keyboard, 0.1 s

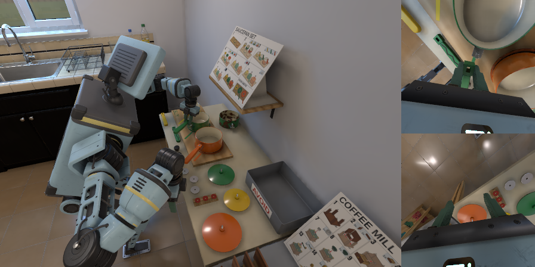R -101 674 456, 0 100 0, 10 1 99, 70. L -88 727 1050, -18 98 0, 86 15 -49, 22. Base. Camera 1602, -1 62 79, 100 1 0

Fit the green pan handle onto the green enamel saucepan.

L> d2 f2 s4 e1 x22
